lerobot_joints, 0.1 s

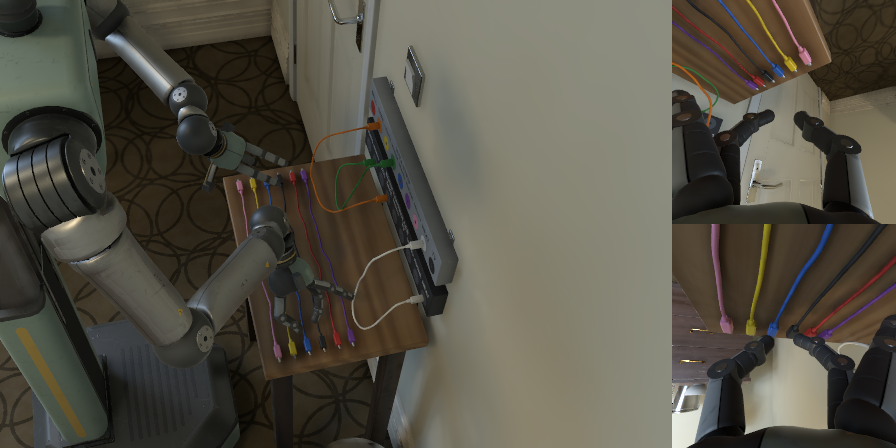R joints 19 20 -61 84 -20 -96 54, 435 -182 44, 20 -53 -82, 93 36 0, 22, tips 0 -21 145, 23 103 129, 0 19 147, -23 102 129. L joints 11 39 -61 119 -26 -100 48, 374 195 145, 40 37 -84, -75 66 -7, 22, tips 0 21 145, 23 -99 132, 0 -19 146, -23 -101 131. Torso joints 914. Base. Camera 241 -971 1551, 17 55 -82, 97 -24 4
{"right_j1.pos": 18.6, "right_j2.pos": 20.4, "right_j3.pos": -60.6, "right_j4.pos": 83.7, "right_j5.pos": -20.4, "right_j6.pos": -96.4, "right_j7.pos": 54.1, "right_grip.pos": 17, "right_thumb_x.pos": 0.0, "right_thumb_y.pos": -20.6, "right_thumb_z.pos": 144.9, "right_index_x.pos": 23.0, "right_index_y.pos": 102.6, "right_index_z.pos": 129.3, "right_middle_x.pos": 0.0, "right_middle_y.pos": 18.7, "right_middle_z.pos": 146.7, "right_ring_x.pos": -23.0, "right_ring_y.pos": 102.3, "right_ring_z.pos": 129.0, "left_j1.pos": 11.2, "left_j2.pos": 38.5, "left_j3.pos": -61.2, "left_j4.pos": 119.1, "left_j5.pos": -25.7, "left_j6.pos": -99.6, "left_j7.pos": 48.3, "left_grip.pos": 17, "left_thumb_x.pos": 0.0, "left_thumb_y.pos": 20.8, "left_thumb_z.pos": 144.8, "left_index_x.pos": 23.0, "left_index_y.pos": -99.0, "left_index_z.pos": 132.3, "left_middle_x.pos": 0.0, "left_middle_y.pos": -18.6, "left_middle_z.pos": 146.4, "left_ring_x.pos": -23.0, "left_ring_y.pos": -101.0, "left_ring_z.pos": 130.7, "t1.pos": 914.1, "forward.pos": 0.0, "left.pos": 0.0, "turn_left.pos": 0.0}

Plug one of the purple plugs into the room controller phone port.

{"right_j1.pos": 23.2, "right_j2.pos": 16.7, "right_j3.pos": -59.2, "right_j4.pos": 74.6, "right_j5.pos": -20.6, "right_j6.pos": -92.7, "right_j7.pos": 51.4, "right_grip.pos": 17, "right_thumb_x.pos": 0.0, "right_thumb_y.pos": -20.5, "right_thumb_z.pos": 145.0, "right_index_x.pos": 23.0, "right_index_y.pos": 101.9, "right_index_z.pos": 129.6, "right_middle_x.pos": 0.0, "right_middle_y.pos": 19.0, "right_middle_z.pos": 146.8, "right_ring_x.pos": -23.0, "right_ring_y.pos": 102.3, "right_ring_z.pos": 128.9, "left_j1.pos": 13.8, "left_j2.pos": 32.3, "left_j3.pos": -63.7, "left_j4.pos": 106.1, "left_j5.pos": -23.4, "left_j6.pos": -98.4, "left_j7.pos": 52.3, "left_grip.pos": 17, "left_thumb_x.pos": 0.0, "left_thumb_y.pos": 21.5, "left_thumb_z.pos": 144.9, "left_index_x.pos": 23.0, "left_index_y.pos": -103.1, "left_index_z.pos": 128.3, "left_middle_x.pos": 0.0, "left_middle_y.pos": -18.7, "left_middle_z.pos": 146.3, "left_ring_x.pos": -23.0, "left_ring_y.pos": -103.3, "left_ring_z.pos": 128.4, "t1.pos": 914.1, "forward.pos": 0.1, "left.pos": 0.0, "turn_left.pos": 0.0}
